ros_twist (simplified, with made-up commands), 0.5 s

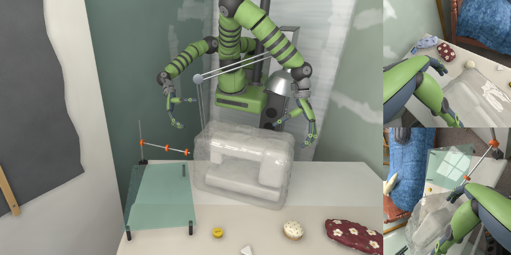R 140 550 309, -98 7 -18, 19 61 -77, 118, tips 15 -28 141, 23 110 144, 6 110 144. L -322 543 310, 39 20 -90, 92 -18 36, 118, tips 15 27 141, 23 -110 144, 6 -110 144. Camera -396 1509 806, 42 -78 -47, -88 -48 0

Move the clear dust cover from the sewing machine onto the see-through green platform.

right_twist: {linear: {x: -0.093, y: 0.023, z: -0.036}, angular: {x: -0.04, y: -0.02, z: 0.04}}
right_gripper: {position: 0.118}
right_thumb: {thumb_x: 0.000, thumb_y: 0.000, thumb_z: 0.000}
right_index: {index_x: 0.000, index_y: 0.000, index_z: 0.000}
right_middle: {middle_x: 0.000, middle_y: 0.000, middle_z: 0.000}
left_twist: {linear: {x: -0.020, y: -0.025, z: -0.066}, angular: {x: 0.13, y: -0.13, z: 0.26}}
left_gripper: {position: 0.118}
left_thumb: {thumb_x: 0.000, thumb_y: 0.000, thumb_z: 0.000}
left_index: {index_x: 0.000, index_y: 0.000, index_z: 0.000}
left_middle: {middle_x: 0.000, middle_y: 0.000, middle_z: 0.000}
